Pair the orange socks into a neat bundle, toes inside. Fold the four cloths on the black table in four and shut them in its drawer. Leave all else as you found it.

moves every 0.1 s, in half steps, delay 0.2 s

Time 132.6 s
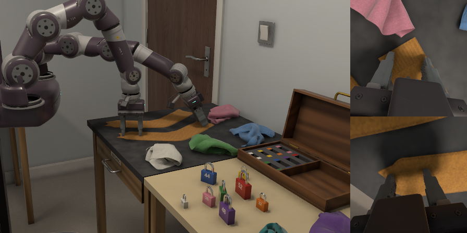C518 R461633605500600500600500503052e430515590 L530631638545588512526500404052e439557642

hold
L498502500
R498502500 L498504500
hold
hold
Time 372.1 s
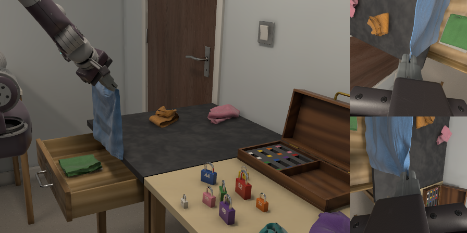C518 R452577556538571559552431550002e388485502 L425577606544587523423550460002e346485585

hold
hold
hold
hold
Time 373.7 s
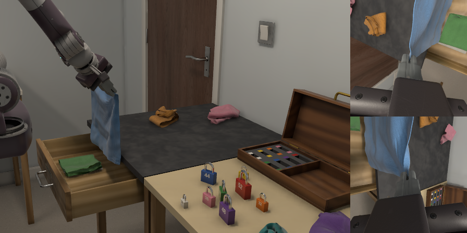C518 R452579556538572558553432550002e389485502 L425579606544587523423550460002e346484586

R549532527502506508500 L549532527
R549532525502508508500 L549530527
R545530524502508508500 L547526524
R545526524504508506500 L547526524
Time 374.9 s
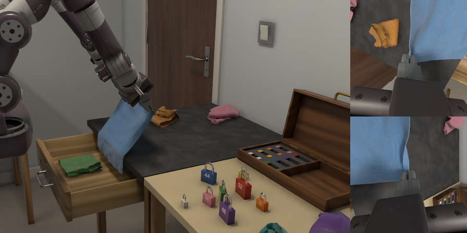C518 R481596571534575557567438541002e424497520 L455596622544587523423549460002e382496595

R547518524 L547516524
R547516524502500496500 L547516526
R545514524502500496500 L545514524
R541514522502500496500 L539514522
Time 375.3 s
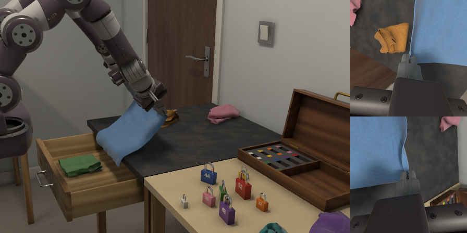C518 R492601577536574557567437539002e433504524 L466601627543587523423549459002e392502599

R523506513 L523508513
R506500502
hold
L498496498
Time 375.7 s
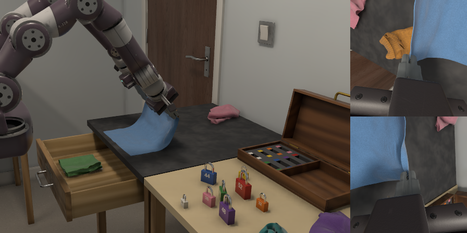C518 R501605581537572558566435539002e438510527 L474605632544587523423549459002e398508602

hold
hold
hold
hold
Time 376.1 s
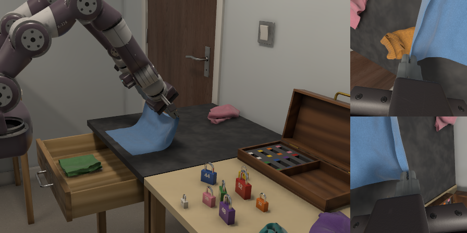C518 R501604581537572558566435539002e439510527 L474604632544587523423550460002e398508602

hold
R498498500
hold
R490500495 L490500495
R477502487500500502500 L475502487
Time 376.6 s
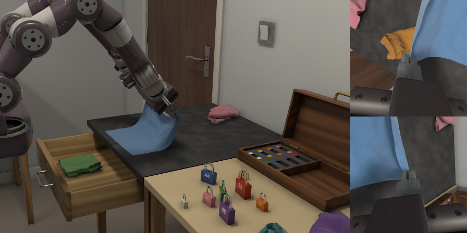C518 R501604581537572558566435539002e439510527 L474604632544587523423550460002e398508602

R467502482498500502500 L463504480
R463508480498500502500 L459508478
R465512480498500502500 L461512480
R467514480498500504500 L461514480
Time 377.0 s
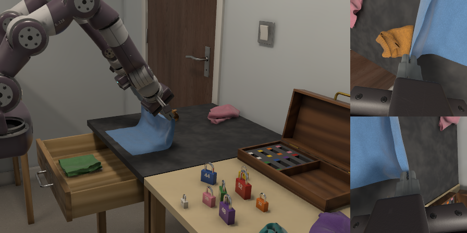C518 R496605579537573558566436539002e437508526 L469605629544587523423550460002e396506601

R465516480 L461518480
R463518478500500502500 L461520478500500498500
R461522478498500504500 L459524478
R461528478 L457530478502500498500
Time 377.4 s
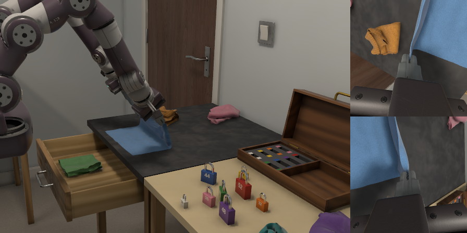C518 R488609574535574557567438539002e435507525 L461609625544586523423550460002e391505599

R461532480498500504500 L457534480502500498500
R463532478 L457536480
R463532478 L457536478500500500500
R461532478498500502500 L459536478500500498500
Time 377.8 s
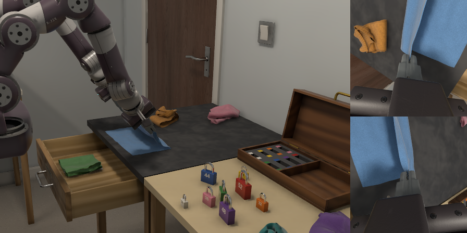C518 R479616569533576556569440540002e434509524 L451616620547585525425553460002e380514594

R463530480e510514505 L461534478
R463532482500500502500e512508505 L461536480e471530488
R465534480500500502500e510510503 L463536480502500500500e482522491
R465536480 L463536480
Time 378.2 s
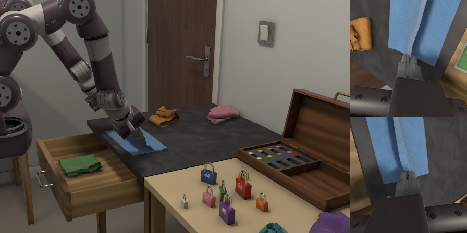C518 R471623565532577556570441541002e436513524 L443623615547584525425554460002e372521591

R473528485500500502500 L471528482
R486512491
hold
R498498500
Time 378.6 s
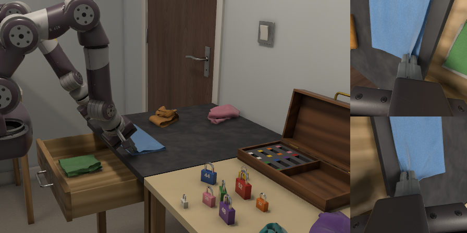C518 R466629562532577555571442541002e438517525 L438629612548584526426554461002e370524590

L498498500500502498500
hold
hold
hold
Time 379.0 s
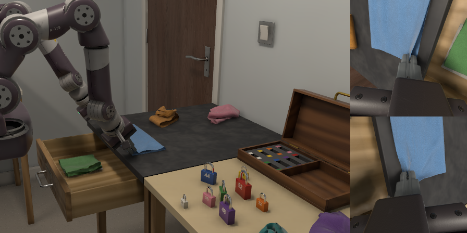C518 R466629562531577555571442541002e437517525 L438629612548584525425554461002e370524590

R498498500500500498506 L498498500500498500510
R498496500 L498498500500498500508
R498496500500500500500
hold
R498498500500500500509 L498498500500502500508e506496502
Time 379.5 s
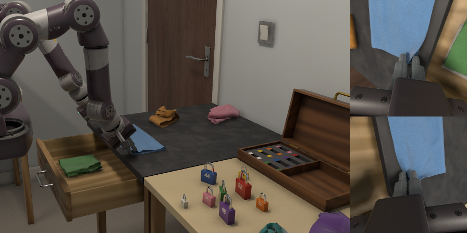C518 R466629562532577555570441541007e437516525 L438629612548584525426554461010e371523590

R498496500
R492492496 L492496496498498500500
R483490489498498500500 L480490491496496502500
R477486485498496500500 L475484487496496504500
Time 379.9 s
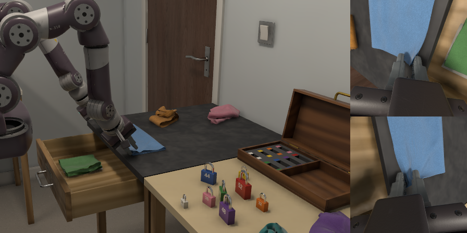C518 R466629562532577555570442541016e437516525 L438629612548584525426554461018e371523590

R475482481498496500500 L473482487496498506500
R481480479494492498504 L478480491492492508504
R491476480490482493500 L488480495488480507500
R501472480490476491500 L494482500484472509500
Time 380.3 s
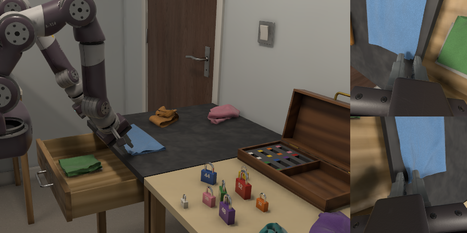C518 R462626559531578555569442543016e435513523 L433626610545586524425551458018e370518590

R505468480491474489500 L498480502482472509500
R505464478489474489500 L500478502484472509504
R503458478489476489500 L502476504484472509500
R505464482490482491503 L502482504486478507500
